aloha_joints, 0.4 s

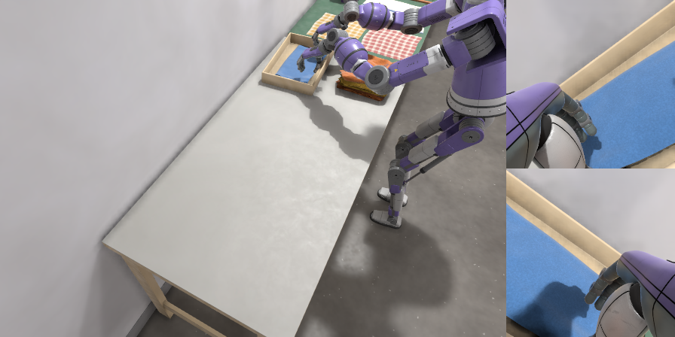R joints 59 18 -33 76 19 -69 25, 627 -145 83, 0 0 -100, 100 4 0, 42, tips 15 18 124, 21 75 125, 4 76 125, -12 76 121. L joints 66 14 -49 75 16 -72 45, 617 60 82, 0 0 -100, -100 -3 0, 42, tips 15 -18 124, 21 -75 126, 4 -75 125, -12 -76 122. Torso joints 482. Base. Camera 220 1445 1091, 28 -56 -78, -90 -44 0
[1.146, 0.240, -0.860, 1.302, 0.280, -1.255, 0.783, 0.44, 0.015, -0.018, 0.124, 0.021, -0.075, 0.126, 0.004, -0.075, 0.125, -0.012, -0.076, 0.122, 1.038, 0.319, -0.584, 1.330, 0.334, -1.202, 0.442, 0.44, 0.015, 0.018, 0.124, 0.021, 0.075, 0.125, 0.004, 0.076, 0.125, -0.012, 0.076, 0.121, 0.482, 0.000, 0.000, 0.000]

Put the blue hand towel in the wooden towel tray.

[1.159, 0.254, -0.846, 1.369, 0.296, -1.326, 0.780, 0.44, 0.015, -0.018, 0.124, 0.021, -0.076, 0.125, 0.004, -0.076, 0.125, -0.012, -0.076, 0.122, 1.049, 0.339, -0.580, 1.401, 0.353, -1.273, 0.453, 0.44, 0.015, 0.017, 0.124, 0.021, 0.076, 0.125, 0.004, 0.076, 0.125, -0.012, 0.076, 0.121, 0.482, 0.000, 0.000, 0.000]
